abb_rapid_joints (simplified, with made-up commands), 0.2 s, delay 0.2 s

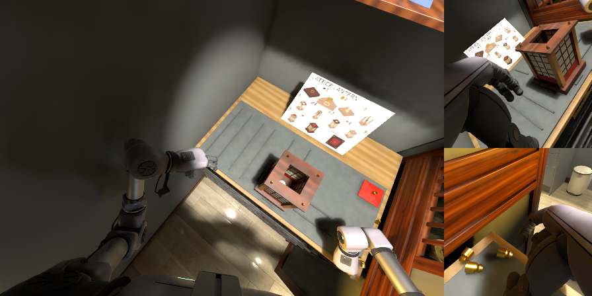R joints -36 56 89 -144 91 26, 75 -583 57, 1 -54 -84, -98 15 -11, 23, tips 15 20 108, 23 73 109, 5 43 74, -11 40 67, -27 37 60. L joints 4 15 131 -124 100 153, 329 90 323, -5 -18 -98, -51 85 -13, 63, tips 15 -7 124, 24 -86 126, 5 -86 126, -11 -40 66, -27 -38 59. Torso joints 642. Base. Camera 215 8 879, 36 5 -93, 13 -99 0
T_ROB_R: MoveAbsJ [-35.7,56.0,88.5,-143.9,91.1,26.3], v10, fine, tool0;
T_ROB_R: g_MoveTo 23.1;
T_ROB_R: Set_thumb [15.4,19.9,108.2];
T_ROB_R: Set_index [23.3,72.7,109.3];
T_ROB_R: Set_middle [5.0,43.2,74.4];
T_ROB_R: Set_ring [-11.3,40.1,66.5];
T_ROB_R: Set_little [-27.0,37.4,60.0];
T_ROB_L: MoveAbsJ [3.6,14.5,130.8,-124.2,100.1,153.3], v10, fine, tool0;
T_ROB_L: g_MoveTo 63.2;
T_ROB_L: Set_thumb [14.9,-7.4,124.5];
T_ROB_L: Set_index [24.0,-85.5,125.6];
T_ROB_L: Set_middle [5.0,-85.6,125.6];
T_ROB_L: Set_ring [-11.3,-40.1,66.0];
T_ROB_L: Set_little [-27.1,-37.7,59.5];
Set_torso [641.9];
Set_base [0.0,0.0,0.0];

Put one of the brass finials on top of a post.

T_ROB_R: MoveAbsJ [-37.0,54.1,83.7,-145.8,85.5,29.0], v100, fine, tool0;
T_ROB_R: Set_thumb [15.4,19.8,108.2];
T_ROB_R: Set_index [23.2,72.7,109.1];
T_ROB_R: Set_middle [5.0,43.2,73.7];
T_ROB_R: Set_ring [-11.3,40.1,66.6];
T_ROB_R: Set_little [-27.0,37.4,60.1];
T_ROB_L: MoveAbsJ [3.6,14.4,130.8,-124.3,100.2,153.3], v10, fine, tool0;
T_ROB_L: g_MoveTo 63.5;
T_ROB_L: Set_thumb [15.0,-6.7,124.4];
T_ROB_L: Set_index [24.3,-85.8,125.6];
T_ROB_L: Set_middle [5.0,-85.9,125.6];
T_ROB_L: Set_ring [-11.5,-40.0,66.1];
T_ROB_L: Set_little [-27.2,-37.9,59.4];
Set_base [0.0,-0.1,0.0];
